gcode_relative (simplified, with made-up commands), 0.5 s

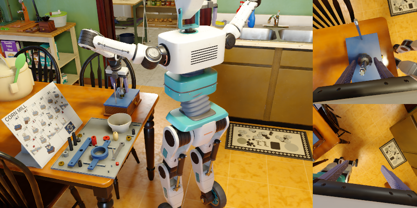R 365 -355 1215, 0 0 -100, 0 -100 0, 128. L 405 265 899, 16 -18 -97, -75 -67 0, 70. Base. Camera -1163 916 1732, 76 -43 -49, -51 -86 -3

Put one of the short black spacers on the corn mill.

T2 G91 G1 X0.1 Y-0.6 Z92.0
